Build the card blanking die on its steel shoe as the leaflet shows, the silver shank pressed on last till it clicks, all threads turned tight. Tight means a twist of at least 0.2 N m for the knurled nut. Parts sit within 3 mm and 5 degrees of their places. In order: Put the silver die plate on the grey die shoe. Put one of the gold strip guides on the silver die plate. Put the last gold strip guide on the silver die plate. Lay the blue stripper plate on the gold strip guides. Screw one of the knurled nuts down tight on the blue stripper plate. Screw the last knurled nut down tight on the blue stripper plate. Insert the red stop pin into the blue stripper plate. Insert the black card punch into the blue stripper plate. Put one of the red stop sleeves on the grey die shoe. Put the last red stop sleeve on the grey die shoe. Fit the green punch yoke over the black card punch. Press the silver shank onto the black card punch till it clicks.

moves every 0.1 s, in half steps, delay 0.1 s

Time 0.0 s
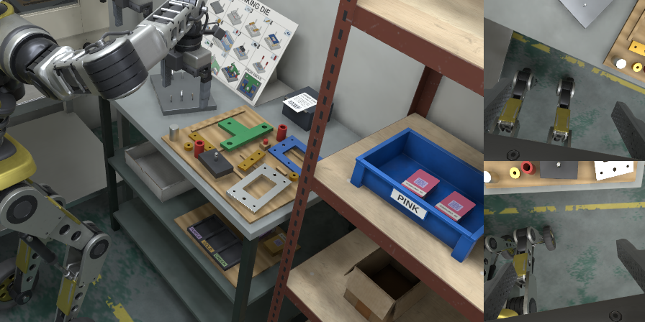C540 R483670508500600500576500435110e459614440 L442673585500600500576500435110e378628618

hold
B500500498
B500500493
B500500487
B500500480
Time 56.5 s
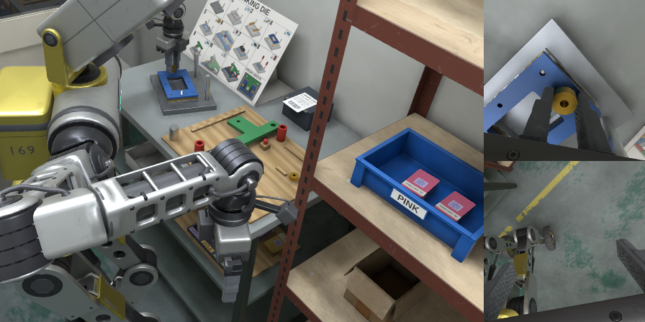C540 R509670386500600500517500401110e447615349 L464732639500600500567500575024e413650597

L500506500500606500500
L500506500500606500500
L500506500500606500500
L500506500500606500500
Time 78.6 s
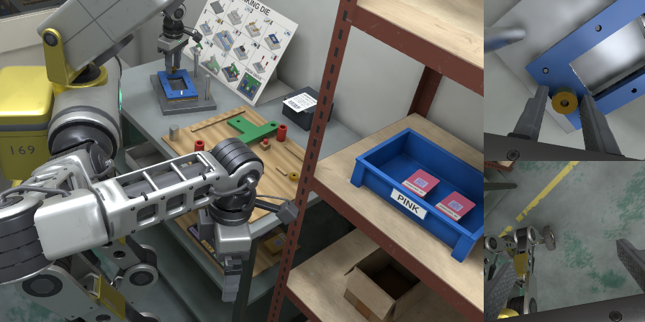C540 R509670386500600500517500401110e447616349 L465732639500600500469500405036e414648597

L500500500500394500500
L500500500500394500500
L500500500500394500500e496504501
L500500500500392500500
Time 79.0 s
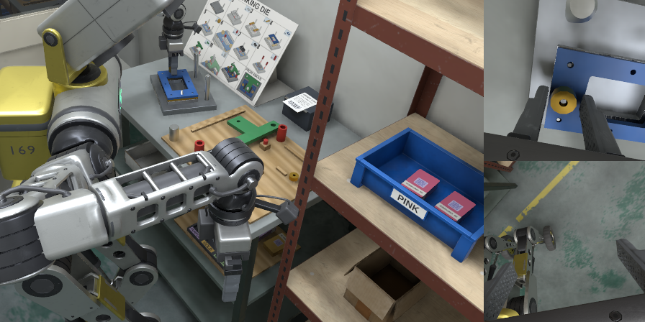C540 R509670386500600500517500401110e447616349 L465732639500600500537500407036e414648597

L500500500500392500500
L498500500500394500500
L500500500500394500500
L500500500500394500500
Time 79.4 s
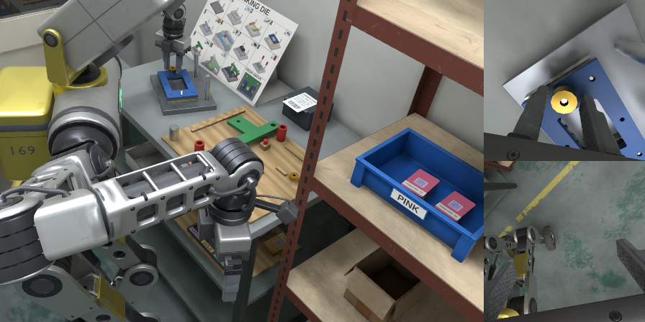C540 R509670386500600500517500401110e447616349 L464732639500600500593500462036e413649597

L500500500500394500500
L500500500500394500500
L500500500500392500500
L500500500500392500500
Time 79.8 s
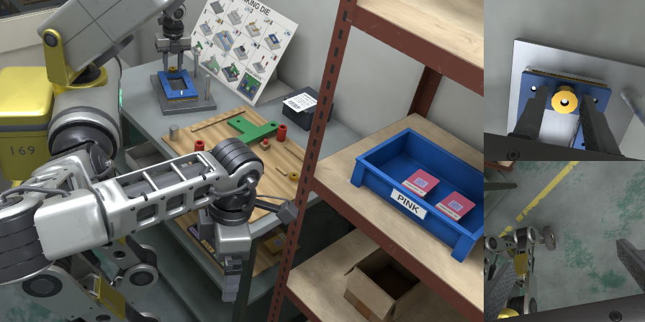C540 R509670386500600500517500401110e447616349 L464732639500600500592500540036e414648597

L500500500502394500500
L500500500502394500500
L500500500500394498500
L500500500500394498500e496504501
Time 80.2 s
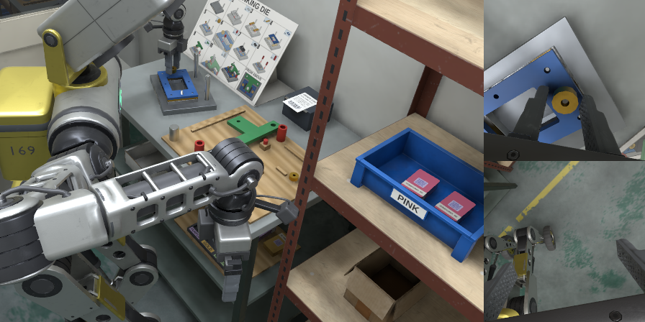C540 R509670386500600500517500401110e447616349 L464732639500600500535500594036e414648597

L500500500500400500500
L502500500500436500500
L500500500500476500464
L500500500500494500500
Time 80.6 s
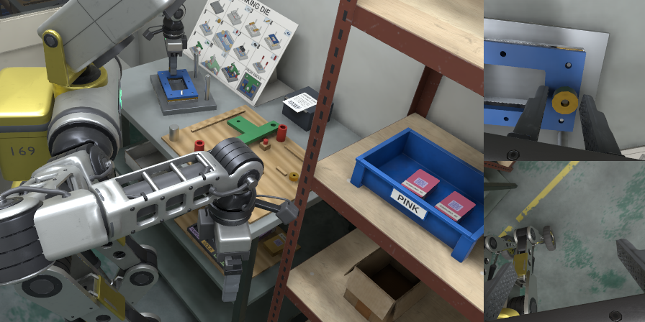C540 R509670386500600500517500401110e447616349 L465732639500600500478500598036e413648597

L500500500500504500500
L500500500500542500500
L500500500500582500500
L500500500500600500500
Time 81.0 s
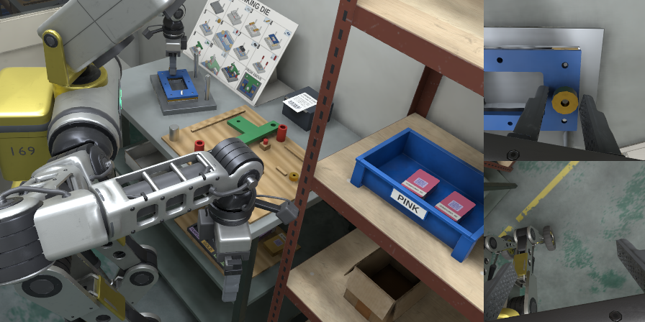C540 R509670386500600500517500401110e447616349 L464732639500600500498500600035e413648597

L500500500500604500500
L500500500500604500500
L500500500500604500500
L500500500500604500500
